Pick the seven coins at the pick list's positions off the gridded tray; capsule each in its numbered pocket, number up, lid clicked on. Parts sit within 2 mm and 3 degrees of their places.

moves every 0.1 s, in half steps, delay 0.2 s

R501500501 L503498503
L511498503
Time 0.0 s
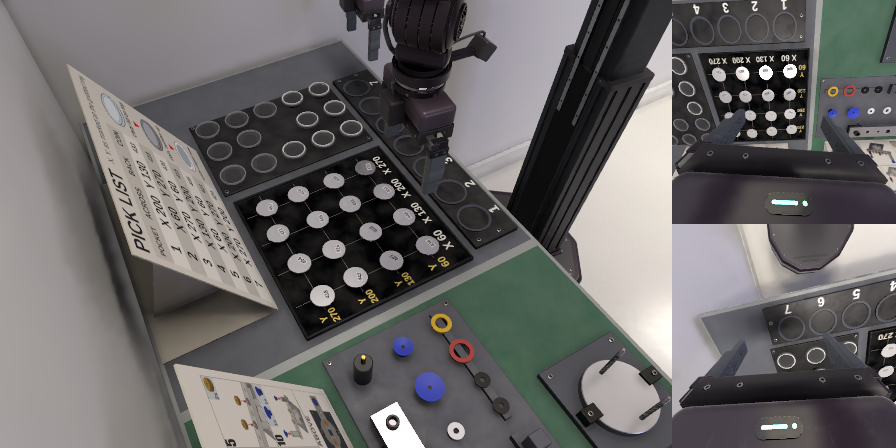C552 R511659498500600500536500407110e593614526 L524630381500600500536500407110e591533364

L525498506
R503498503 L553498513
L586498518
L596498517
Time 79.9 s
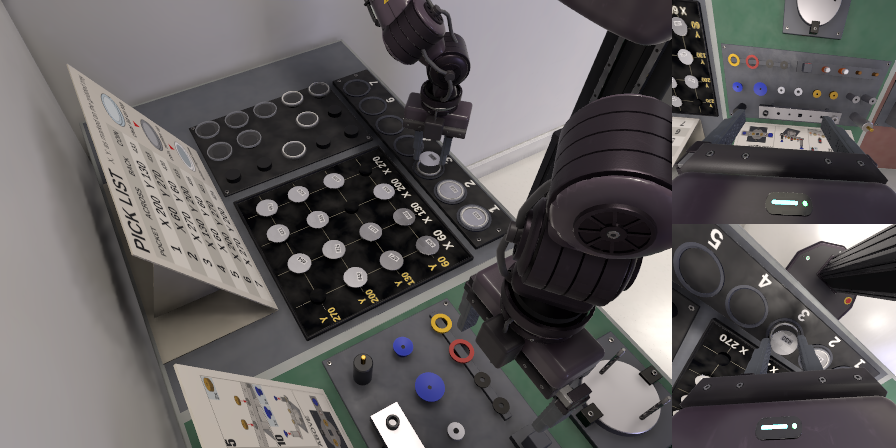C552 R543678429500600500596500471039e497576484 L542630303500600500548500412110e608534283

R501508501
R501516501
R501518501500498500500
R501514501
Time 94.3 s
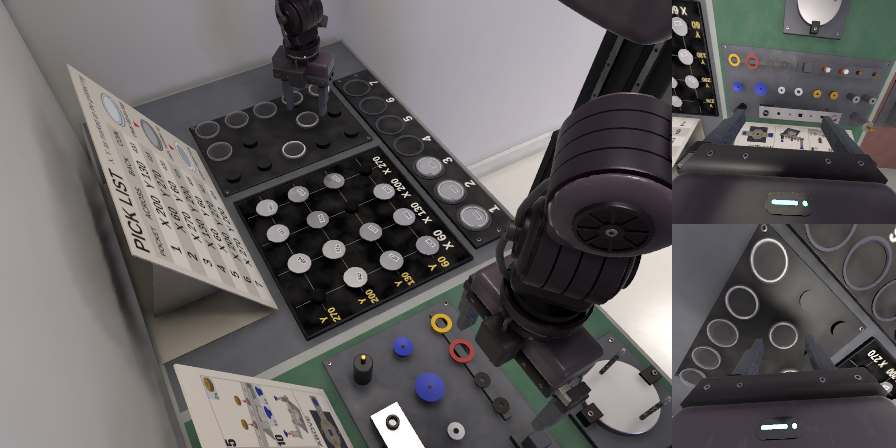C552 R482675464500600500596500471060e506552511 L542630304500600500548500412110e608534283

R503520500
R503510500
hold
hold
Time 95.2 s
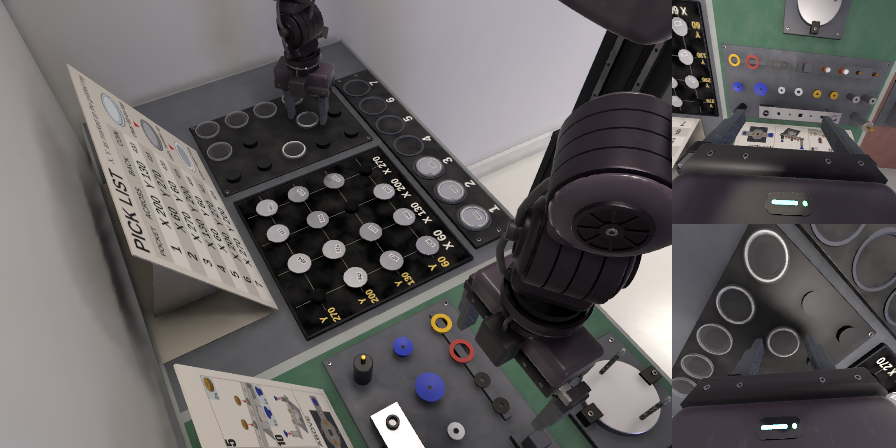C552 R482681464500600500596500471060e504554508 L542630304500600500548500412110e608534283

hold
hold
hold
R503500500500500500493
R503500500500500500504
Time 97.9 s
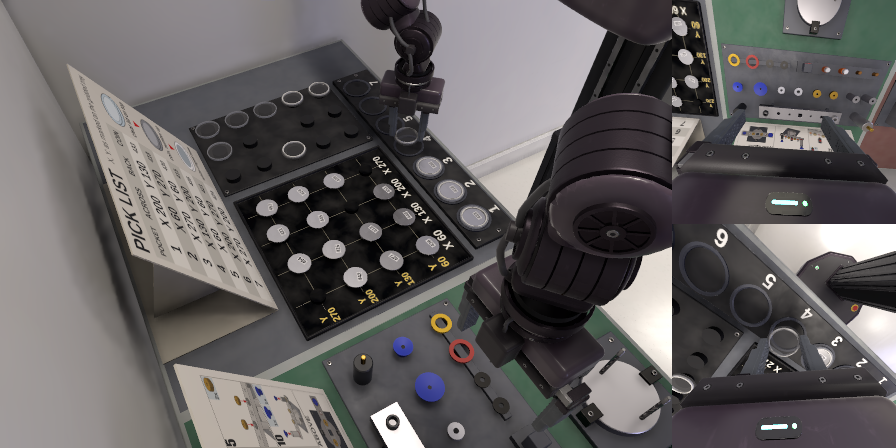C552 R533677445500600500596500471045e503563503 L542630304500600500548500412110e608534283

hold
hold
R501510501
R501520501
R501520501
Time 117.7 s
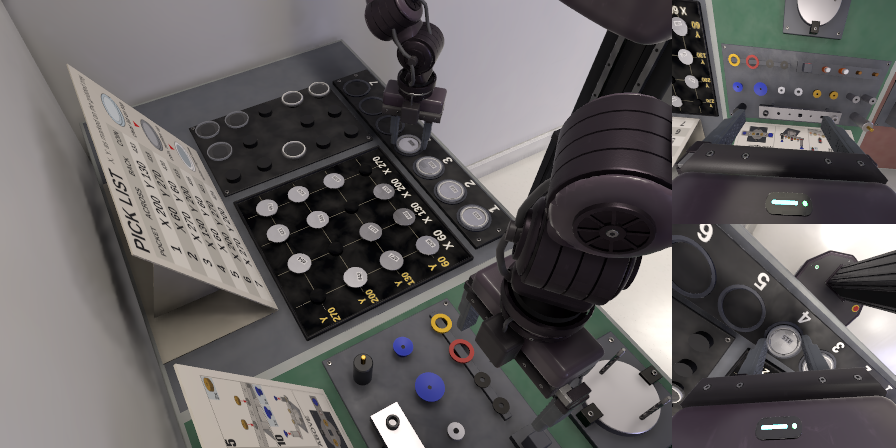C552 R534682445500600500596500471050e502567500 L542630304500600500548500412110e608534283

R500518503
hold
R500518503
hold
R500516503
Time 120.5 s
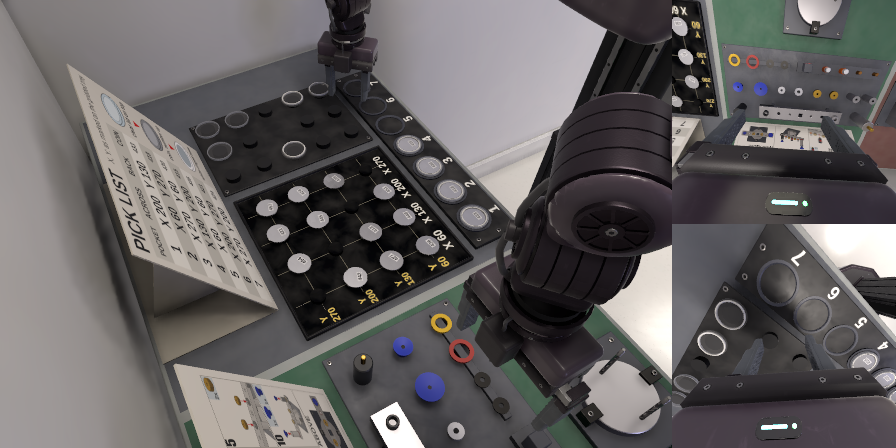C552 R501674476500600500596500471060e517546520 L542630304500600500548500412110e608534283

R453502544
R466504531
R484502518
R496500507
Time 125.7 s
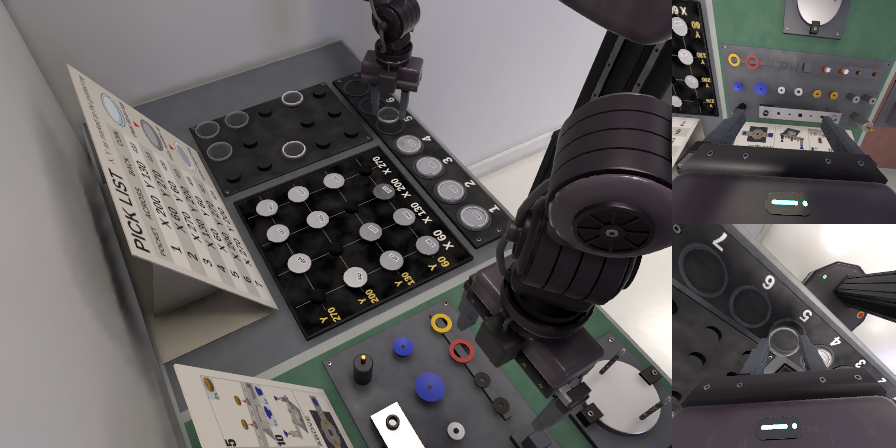C552 R525677461500600500596500471045e511553515 L542630304500600500548500412110e608534283

hold
R501500501
hold
hold
hold
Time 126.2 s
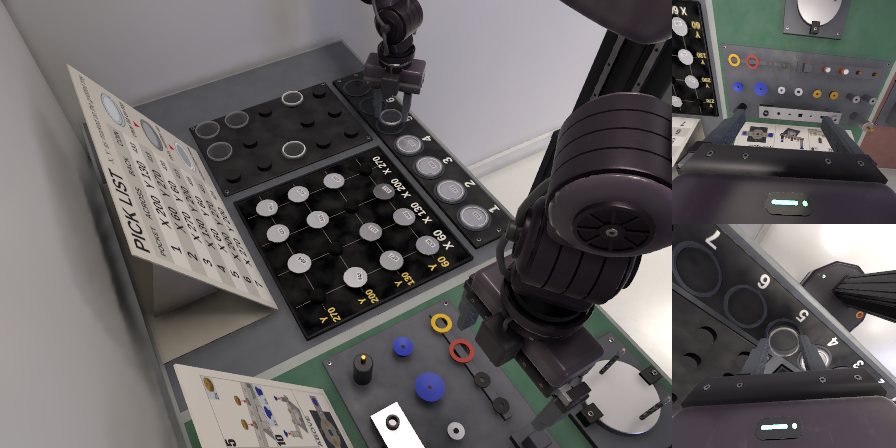C552 R526678461500600500596500471045e510554514 L542630304500600500548500412110e608534283

R501510501
R501520501
R501520501
R503514500
R503508500
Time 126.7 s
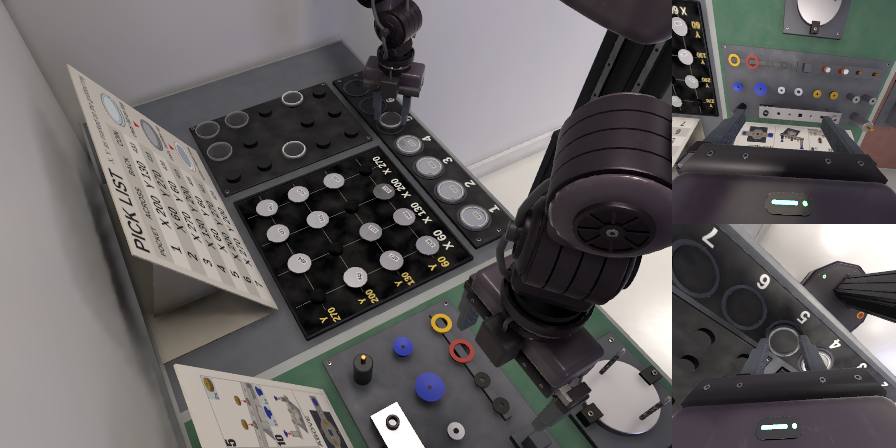C552 R526680461500600500596500471045e509555513 L542630304500600500548500412110e608534283

R501504501500500500510
hold
hold
hold
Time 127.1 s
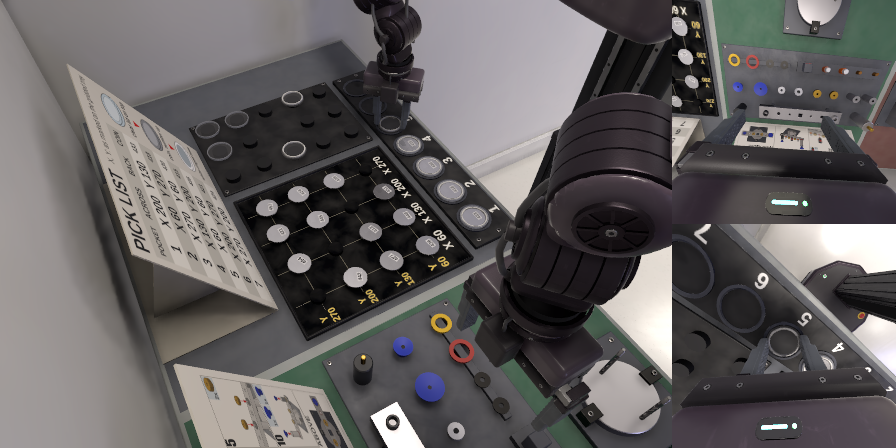C552 R526683461500600500596500471045e508557512 L542630304500600500548500412110e608534283

hold
hold
hold
hold
R503492500
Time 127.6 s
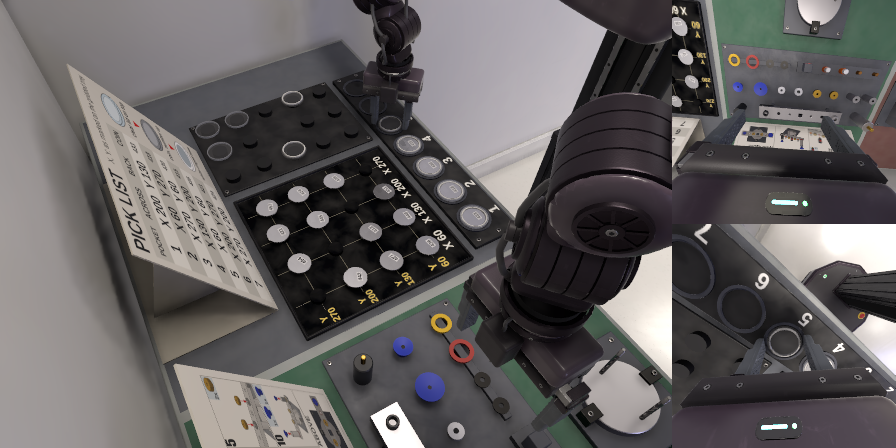C552 R526683461500600500596500471055e508557512 L542630304500600500548500412110e608534283

R503482497
R505474485
R508470468499498501497
R512470437500496500500
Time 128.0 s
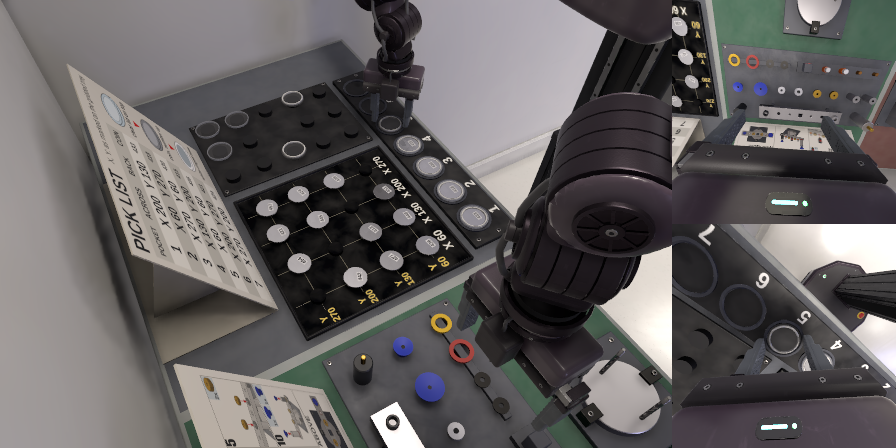C552 R526680460500600500596500471055e509556513 L542630304500600500548500412110e608534283

R517476410500496500500e449540430
R518486396501496501500
R518494390501496501500
R521496393500496500500
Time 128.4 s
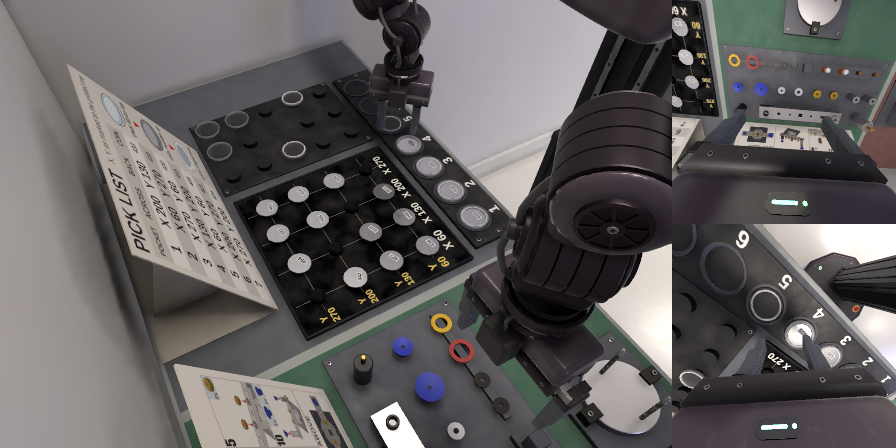C552 R528675445500600500596500474052e503560506 L542630304500600500548500412110e608534283

R522498395500494500500
R522500395e480544376
R521500393500496500500
R518498393500494500500
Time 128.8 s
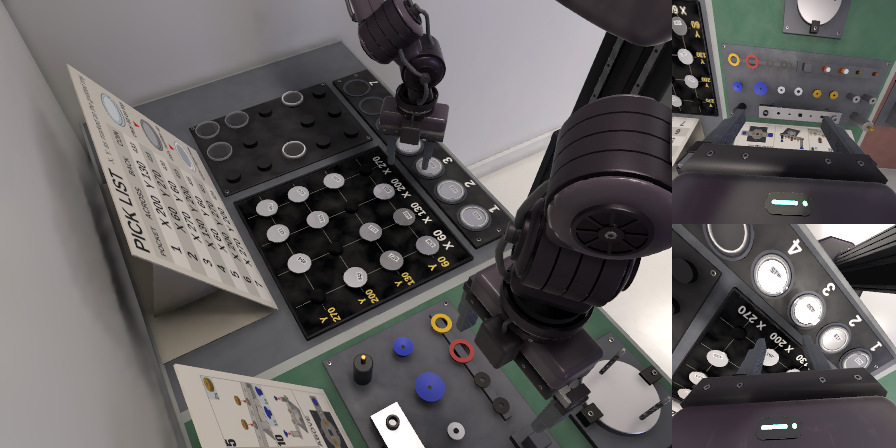C552 R532674420500600500597500478052e494573482 L542630303500600500548500412110e608535283

R519500395
R519502403500496500500
R517504416500496500500e518510414
R513506435500496500500
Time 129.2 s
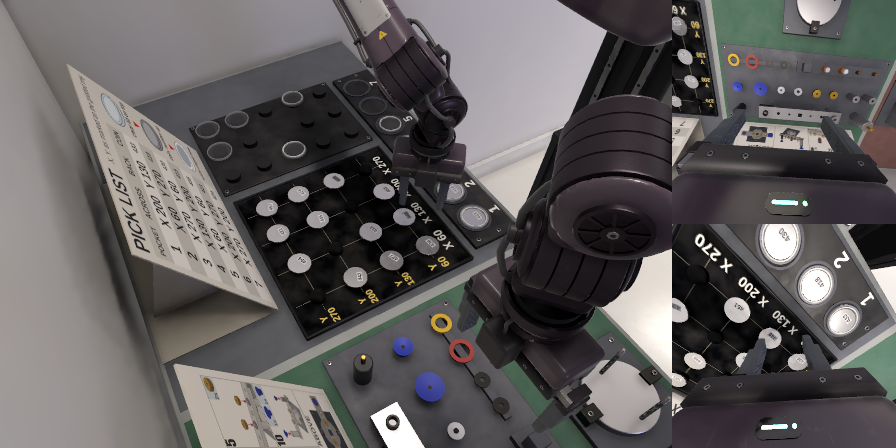C552 R536674396500600500598500481052e494580456 L542630303500600500548500412110e608534283

R507510455
R505510476
R502504490
hold
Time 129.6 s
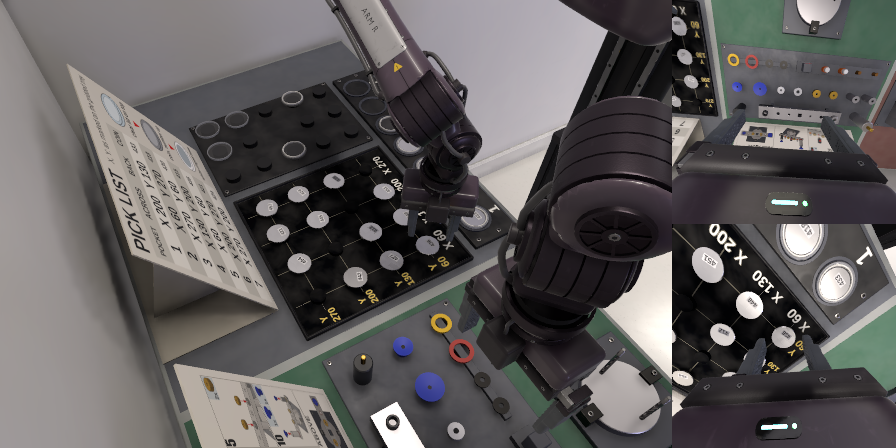C552 R538676382500600501599500483052e498583440 L542630303500600500548500412110e608534283

R500500503
hold
hold
hold
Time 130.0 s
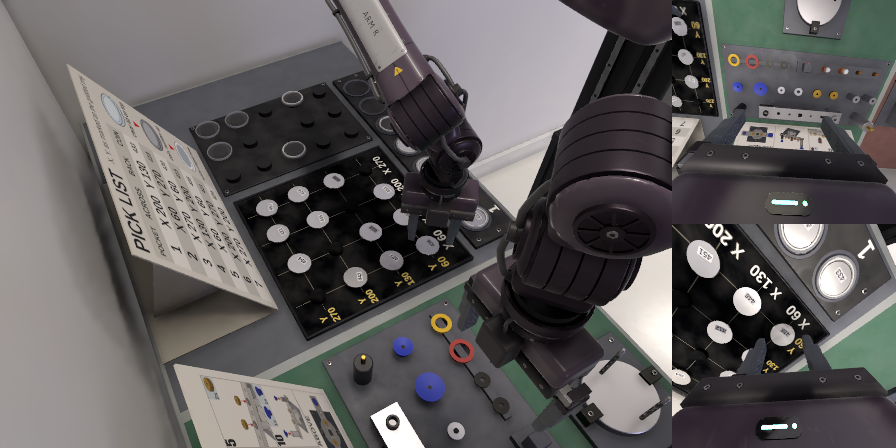C552 R538677381500600500599500483052e499583439 L542630303500600500548500412110e608534283

hold
hold
R500498506
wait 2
R500500503
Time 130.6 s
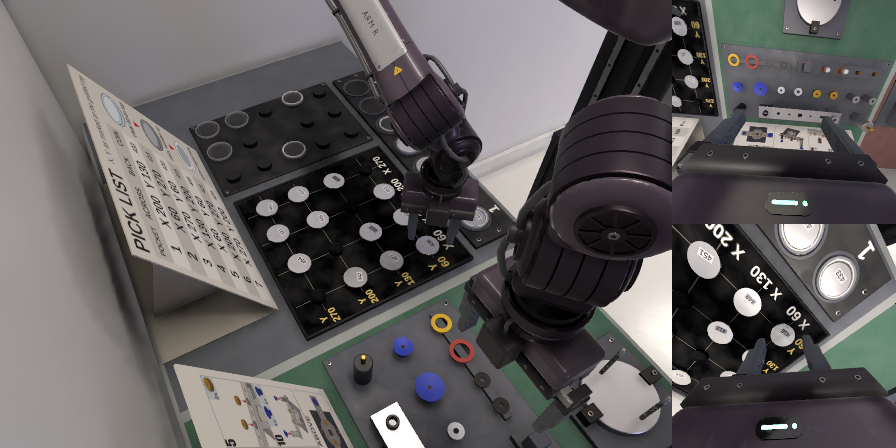C552 R538677382500600500599500483052e499583440 L542630303500600500548500412110e608534283

hold
R498506504
R498520504
R500528506
R500526506
R501516504
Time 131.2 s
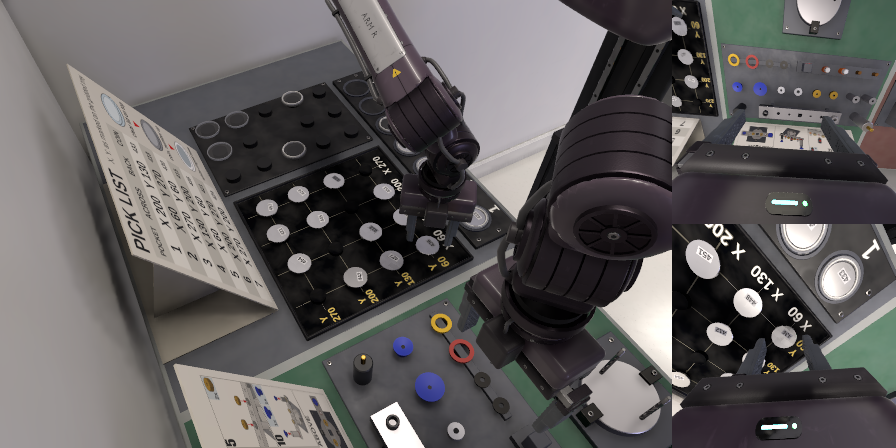C552 R537679382500600501599500483052e499584440 L542630303500600500548500412110e608534283

R500506503
hold
hold
R501498501499500499481
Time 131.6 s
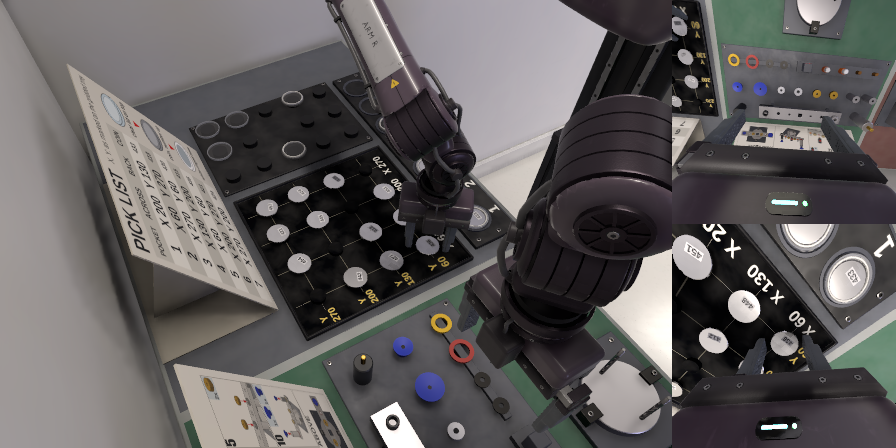C552 R537683382500600501599500483052e500585440 L542630303500600500548500412110e608534283

R501500501
hold
hold
hold
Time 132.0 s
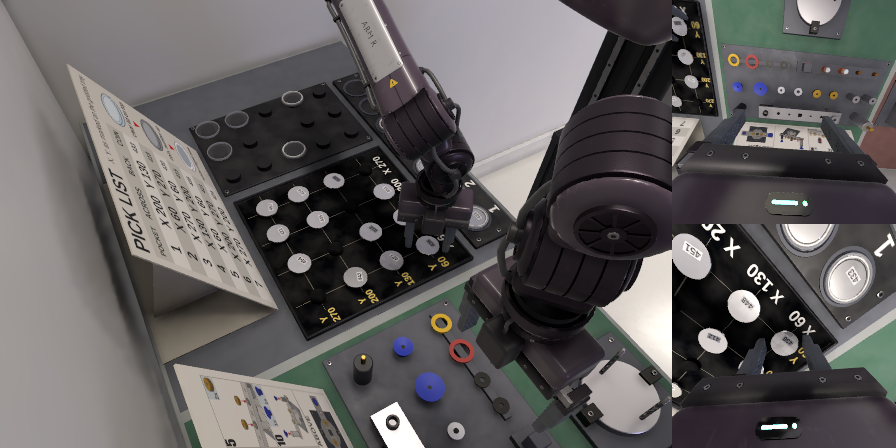C552 R537683382500600500599500483052e500585441 L542630303500600500548500412110e608534283

hold
hold
R501500501499500501493
R500500503499500501504
R501500504500500500500
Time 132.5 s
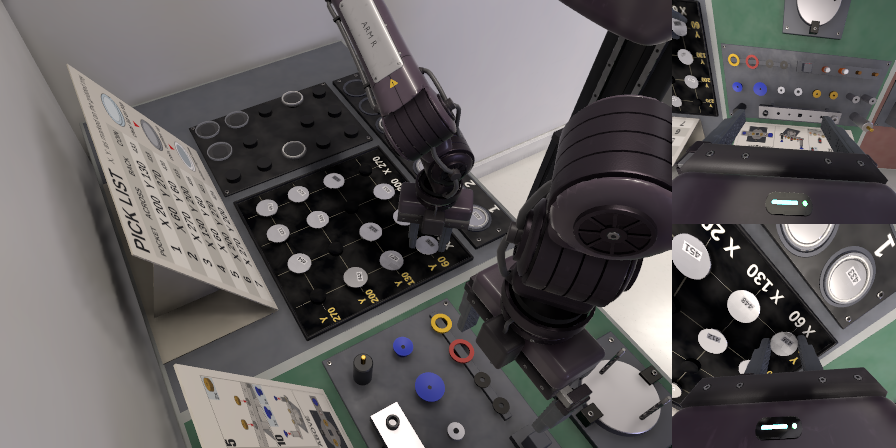C552 R537683382500600500599500483039e500585441 L542630303500600500548500412110e608534283

hold
hold
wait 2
R500492503
R500482506
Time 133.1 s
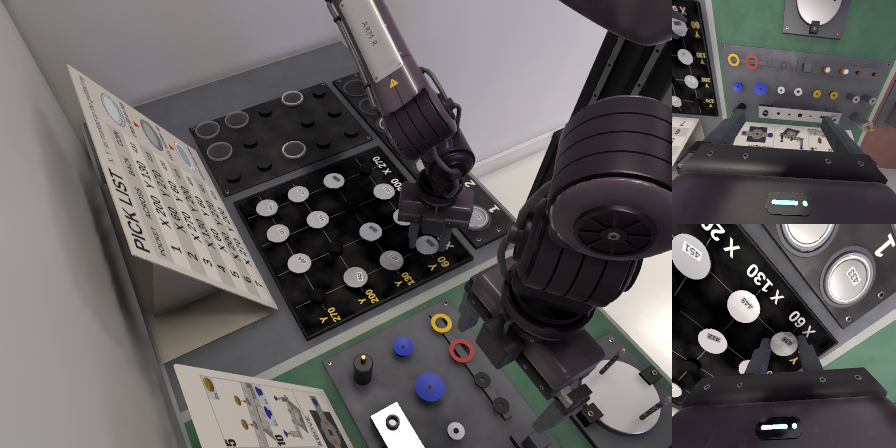C552 R537683382500600500599500483039e500585441 L542630303500600500548500412110e608534283

R498472516
R496466537
R491468566500502500500e473478550
R487476592500504500500
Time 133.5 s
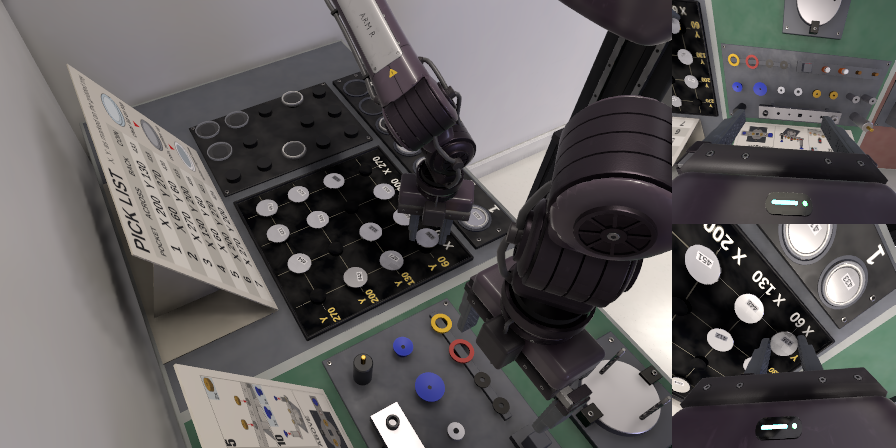C552 R537679384500600500599500483039e499584442 L542630303500600500548500412110e608534283

R484484606500506500500
R484492611500506500500
R484498611500504500500
R485500610500504500500e504460606
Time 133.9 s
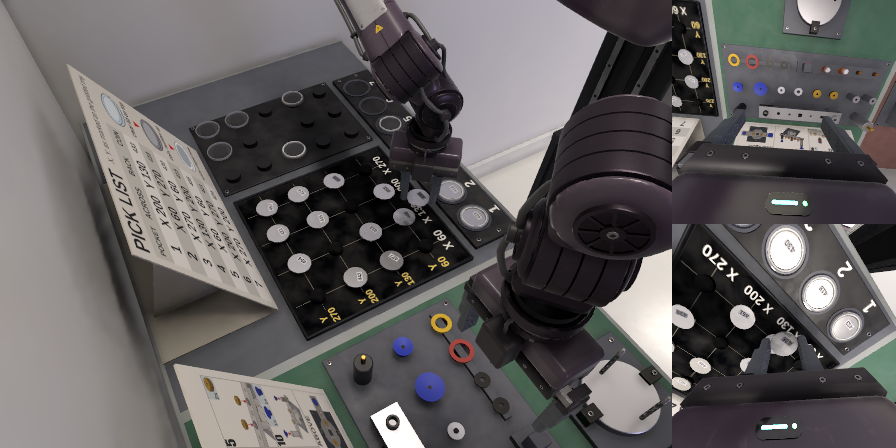C552 R534674405500600500598500479039e493579459 L542630304500600500548500412110e608534283

R485500610500506500500e512452607
R484498608500506500500e522446611
R484500608500504500500
R484500606500504500500
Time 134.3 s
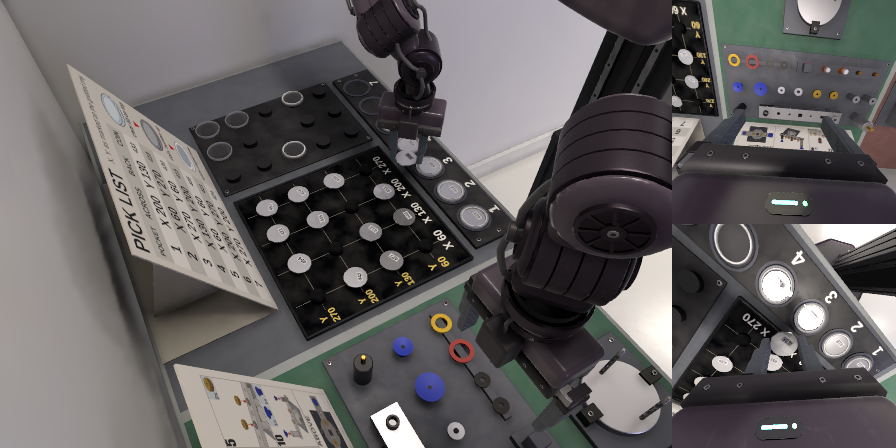C552 R530674429500600500597500476039e494571484 L542630303500600500548500412110e608534283

R485504599500504500500
R487508589500504500500
R491512569500504500500
R493516548
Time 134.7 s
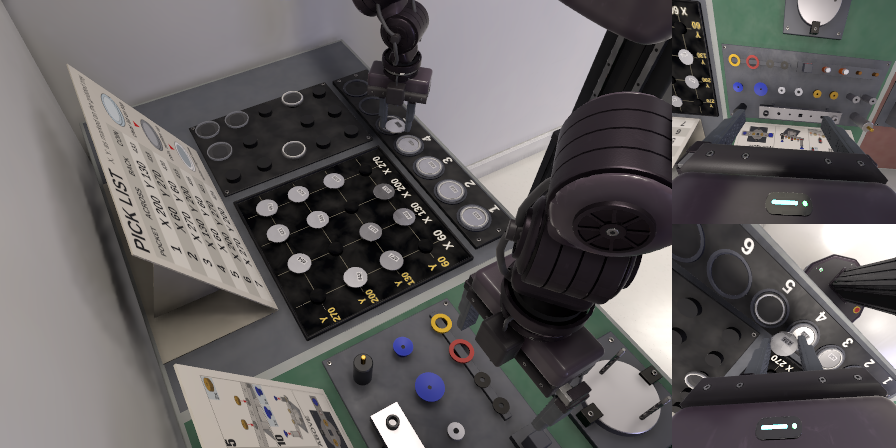C552 R527675452500600500596500472039e504558507 L542630304500600500548500412110e608534283

R496512528
R501506513
R501502504
R501500501
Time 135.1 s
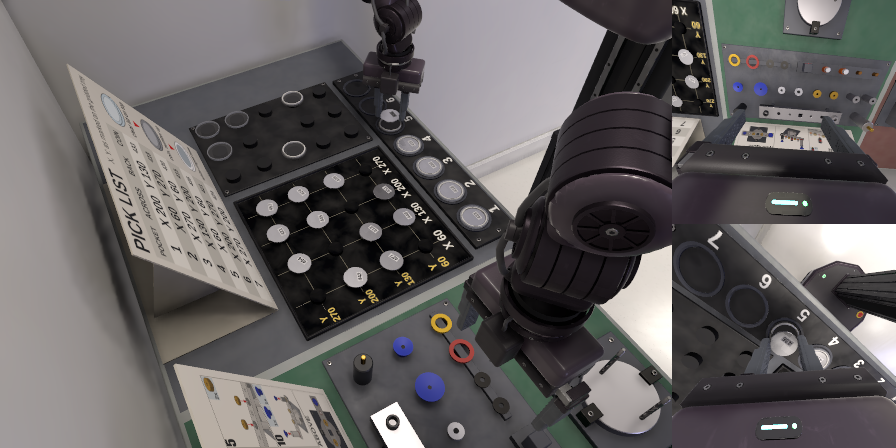C552 R525678461500600500596500471039e511553515 L542630304500600500548500412110e608534283

hold
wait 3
R503500497
hold
hold
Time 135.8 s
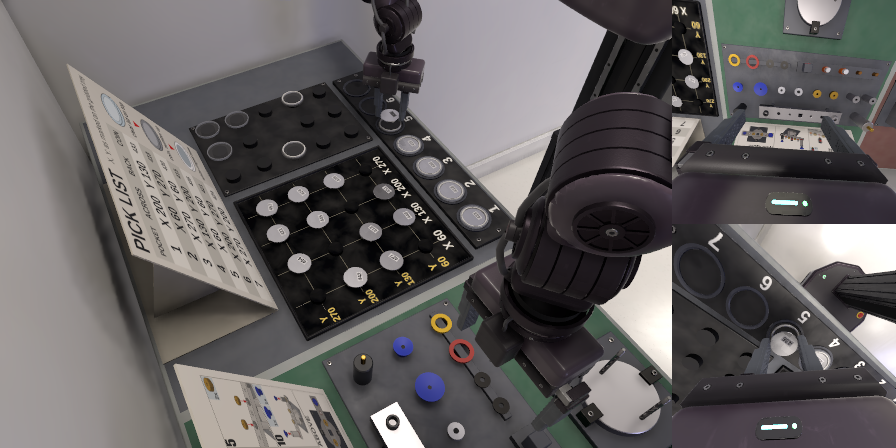C552 R525678461500600500596500471039e511553515 L542630304500600500548500412110e608534283

hold
R503508503
R503516503
R503516500
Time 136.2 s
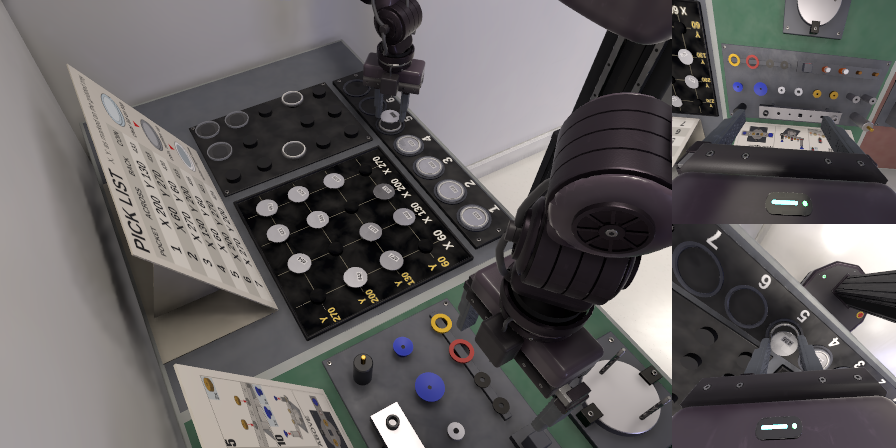C552 R526678461500600500596500471039e511554514 L542630304500600500548500412110e608534283

R503512500
R501506501
R503504500
hold
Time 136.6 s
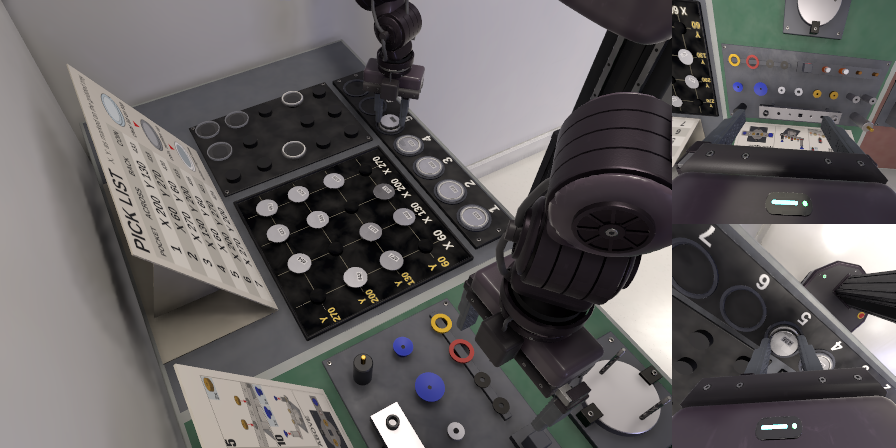C552 R526681461500600500596500471039e509556513 L542630304500600500548500412110e608534283

R501500501500500500510
R501500501
hold
hold
hold
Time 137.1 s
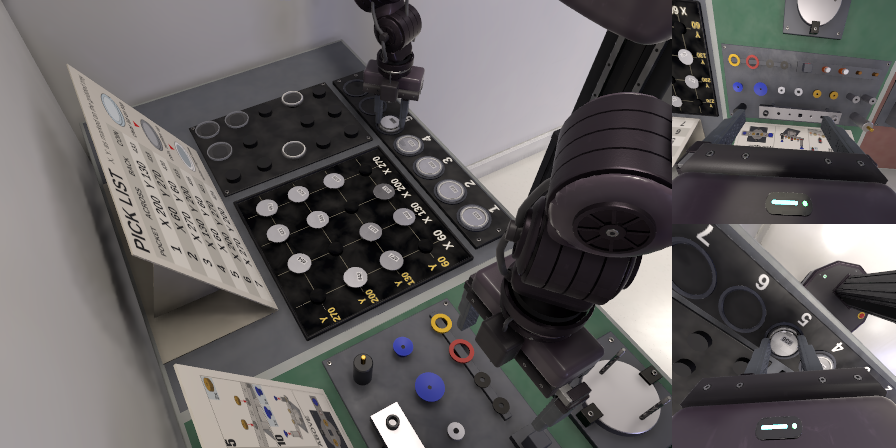C552 R526682461500600500596500471039e509556512 L542630304500600500548500412110e608534283

hold
hold
hold
R503492500
R500482500
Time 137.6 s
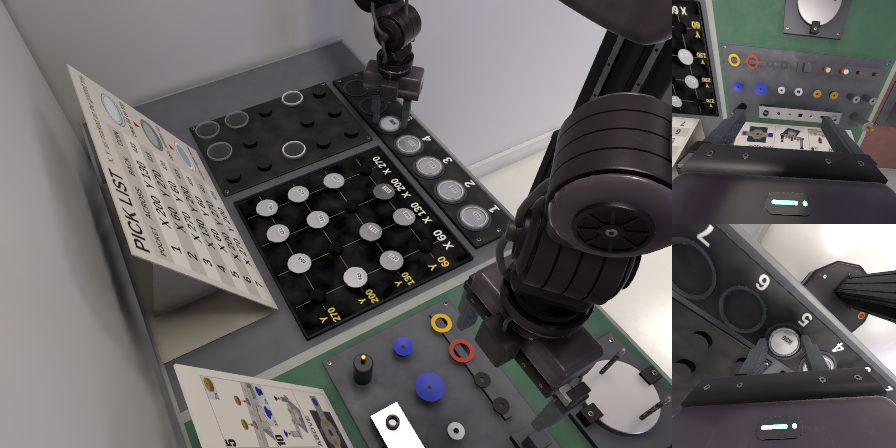C552 R526682461500600500596500471049e509556512 L542630304500600500548500412110e608534283

R487474501
R470470503499500501515
R445474502
R422482504
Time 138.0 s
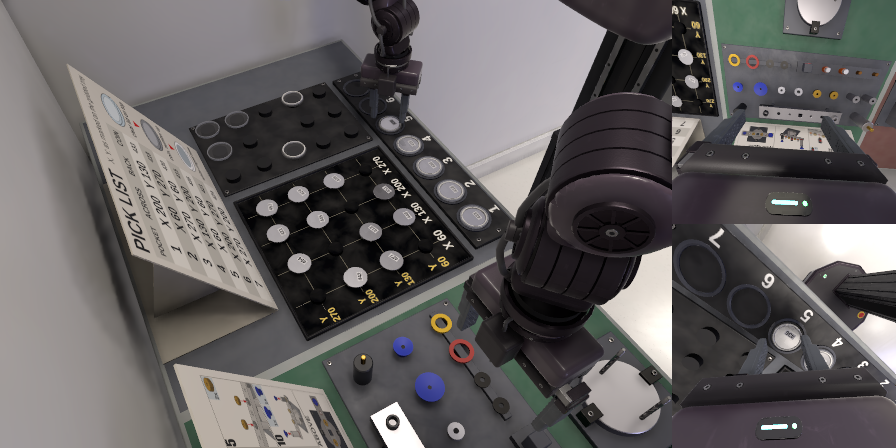C552 R524678461500600500596500471049e510554514 L542630304500600500548500412110e608534283

R408490507
R404494505
R404496505e478500479
R405498504
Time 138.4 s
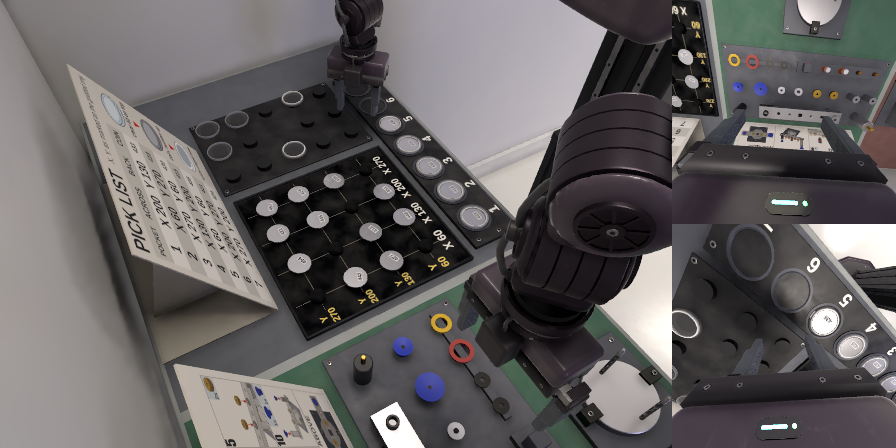C552 R505674462500600499596500471064e512550516 L542630304500600500548500412110e608534283

R405498504
R405498504
R404498505
R404498505
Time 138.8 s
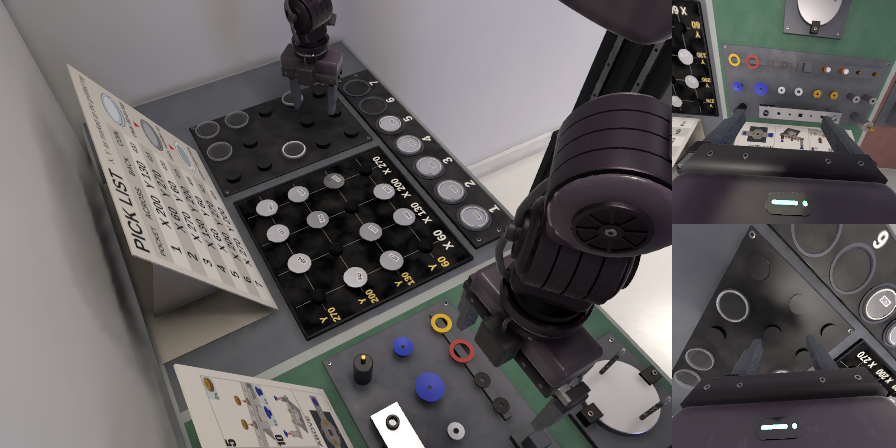C552 R484674464500600499596500471064e507550512 L542630304500600500548500412110e608534283

R405500504
R408498504
R414498504e465510451
R423500503501500501500
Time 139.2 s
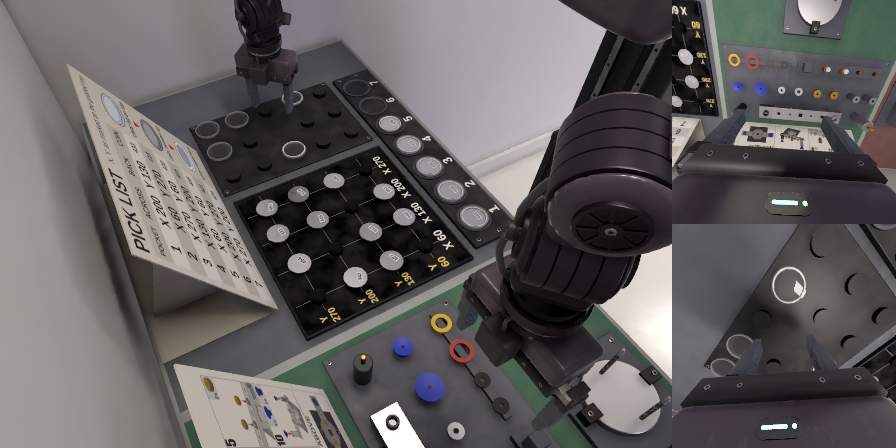C552 R462674465500600499596500471064e501553505 L542630304500600500548500412110e608534283

R442504502
R462508503
R479506504
R493502501
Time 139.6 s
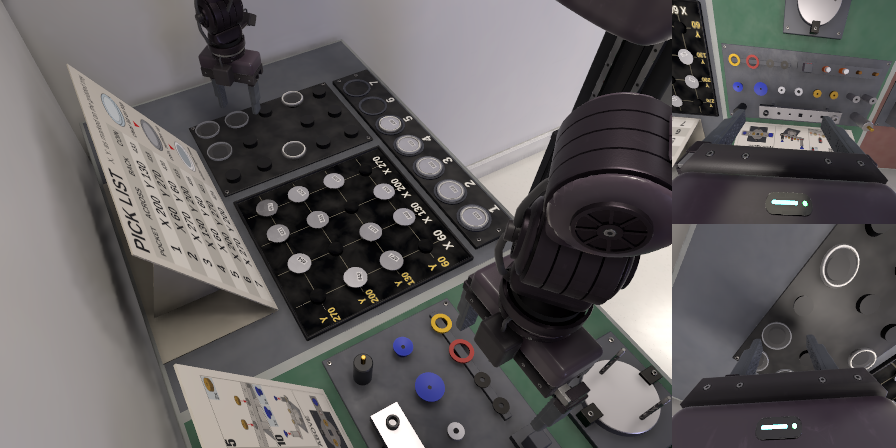C552 R446675466500600500596500471064e495555496 L542630304500600500548500412110e608534283

R500500500
hold
hold
R503512500
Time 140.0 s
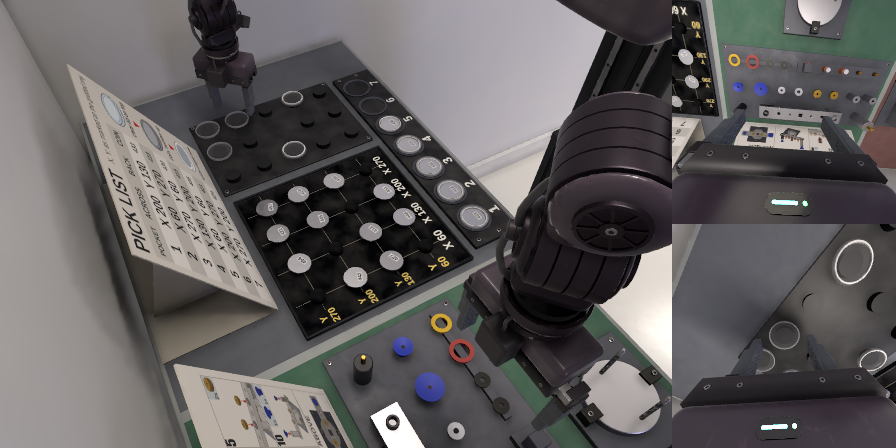C552 R444676466500600500596500471064e493557493 L542630304500600500548500412110e608534283

R501526499
R501528499
R503520500
R504510502
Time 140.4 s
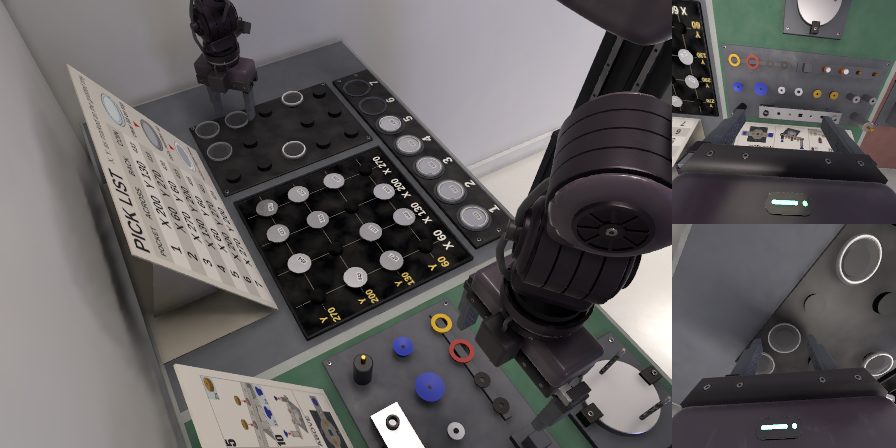C552 R444680466500600500596500471064e493558491 L542630304500600500548500412110e608534283

hold
hold
R501498499500500500478
hold
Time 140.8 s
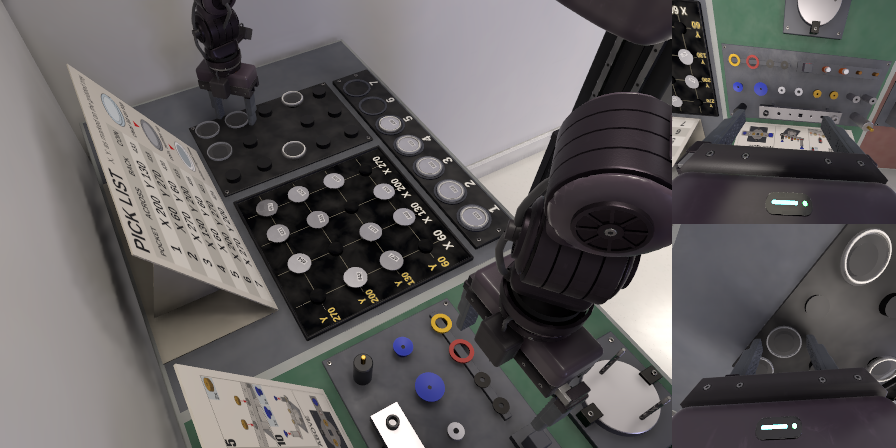C552 R444682466500600500596500471064e493560490 L542630304500600500548500412110e608534283

R503500500
hold
hold
hold
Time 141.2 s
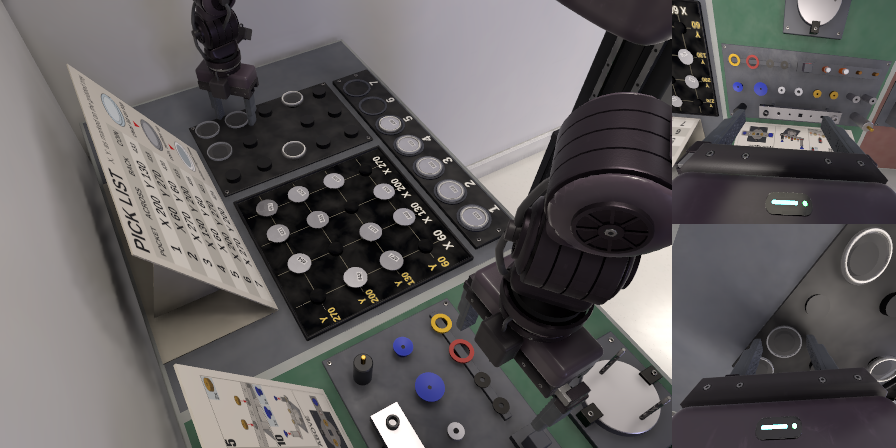C552 R444683466500600500596500471058e493561490 L542630304500600500548500412110e608534283

hold
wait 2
R503490500
R504482499
R516472499
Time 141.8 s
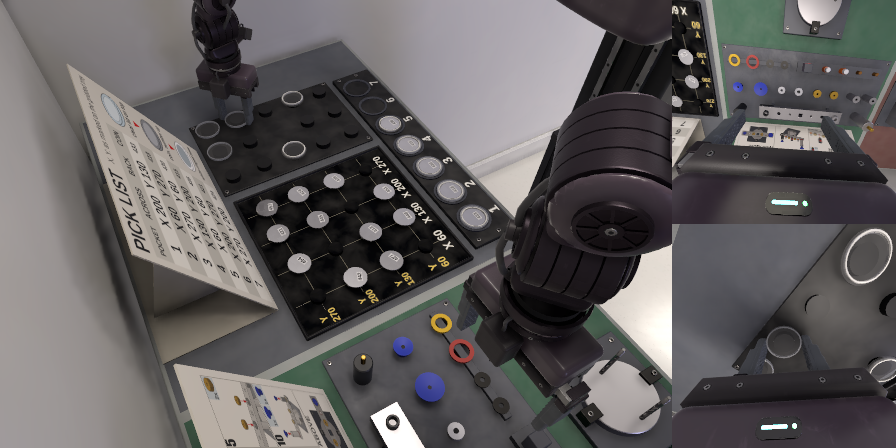C552 R444683466500600500596500471050e493561490 L542630304500600500548500412110e608534283

R534466501
R559470499
R582476497
R595486496e525482542
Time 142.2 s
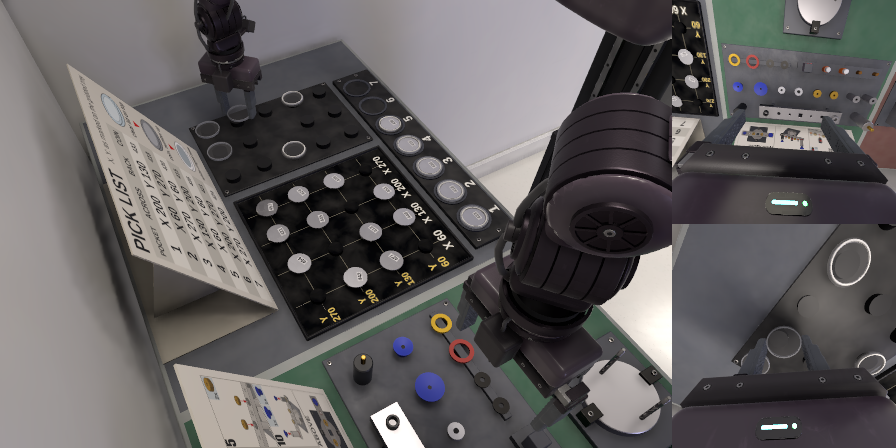C552 R447677466500600500596500471050e495557495 L542630304500600500548500412110e608534283

R599494495e524486535
R599498495500500500490e524490532
R601500496e525494529
R598498496e523496525
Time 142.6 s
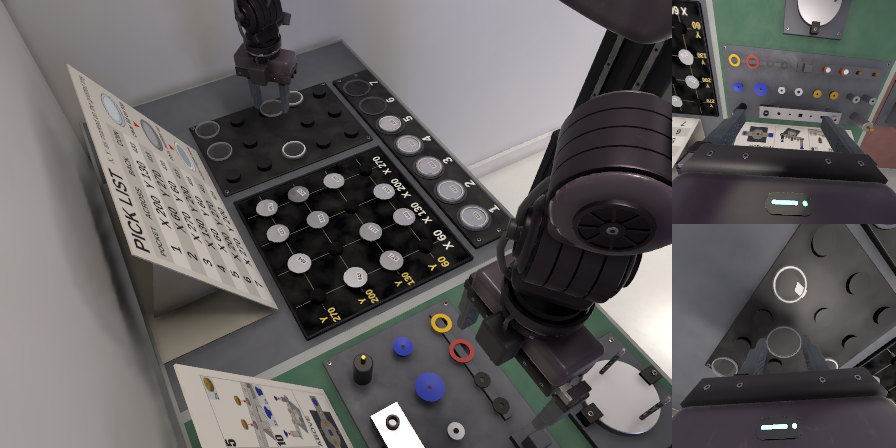C552 R467674464500600500596500471049e501552506 L542630304500600500548500412110e608534283

R598498496e520494522
R601500496e518494519
R601500496
R599500495
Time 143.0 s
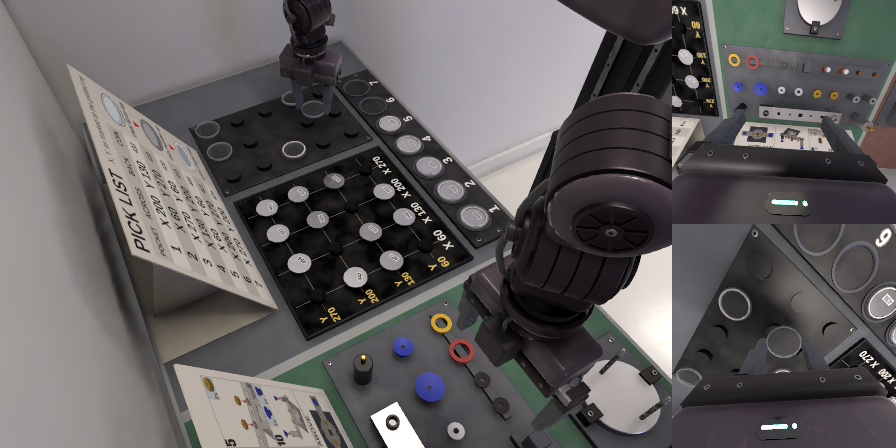C552 R488674463500600500596501471049e507550512 L542630304500600500548500412110e608534283

R596500495
R591502497499500499500
R579508497
R564514498
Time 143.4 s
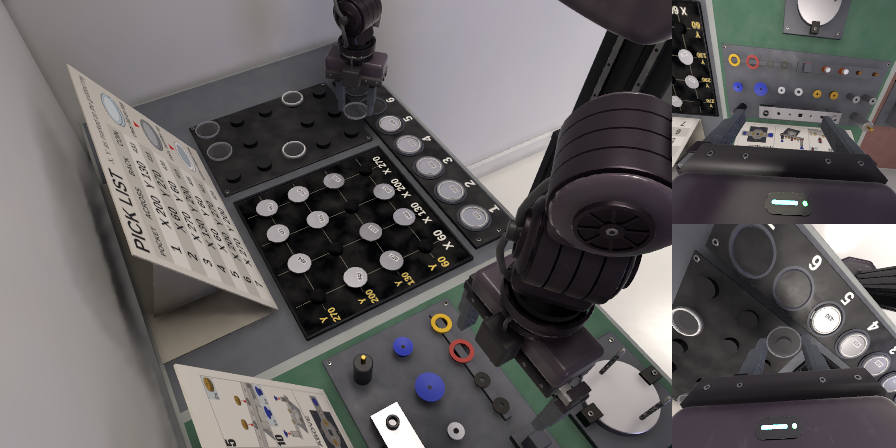C552 R510674462500600500596500471049e511550515 L542630304500600500548500412110e608534283

R545516499
R527512499
R511506500
hold
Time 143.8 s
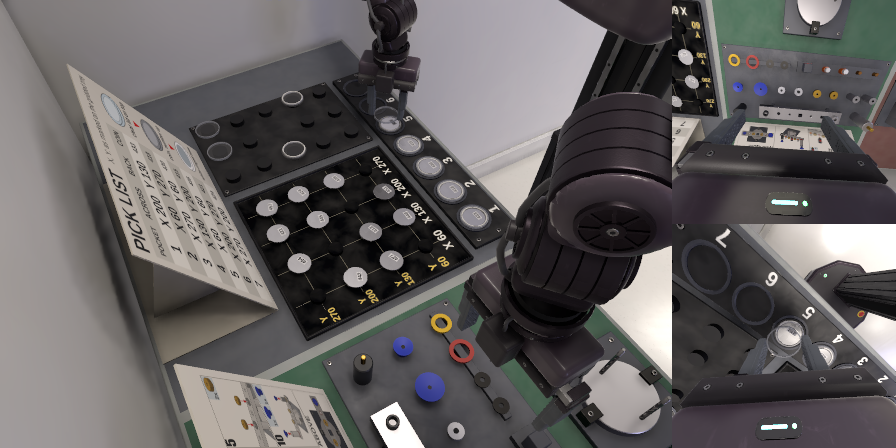C552 R524677461500600500596500471049e511553515 L542630304500600500548500412110e608534283

R503500500
hold
hold
R501508501
R501516501
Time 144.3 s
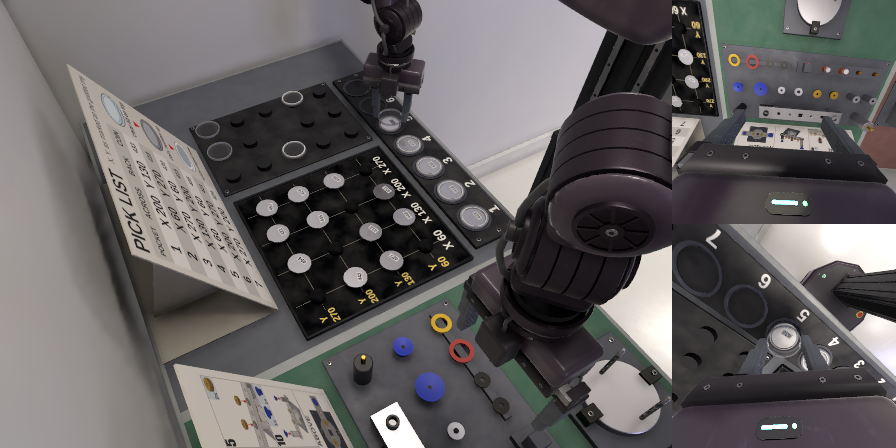C552 R526678461500600500596500471049e511554514 L542630304500600500548500412110e608534283

R501516501
R501510501
R501506501
R503506500
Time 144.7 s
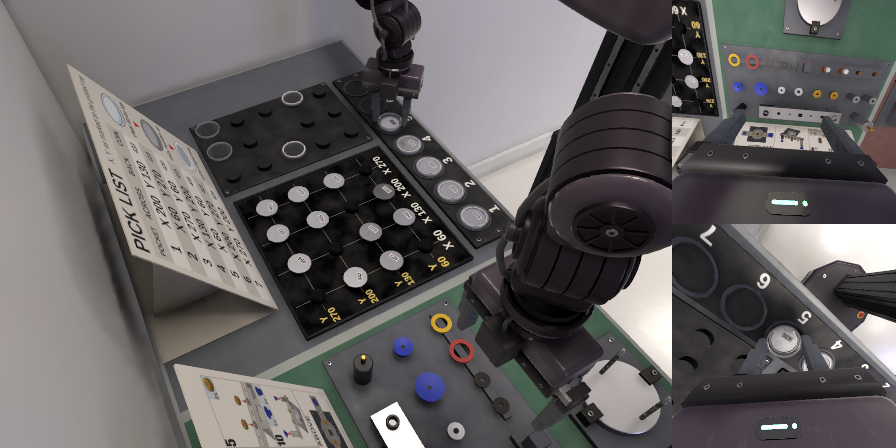C552 R525681461500600500596500471049e510555513 L542630304500600500548500412110e608534283

R503508500
R501510501
R501514501
R501518501
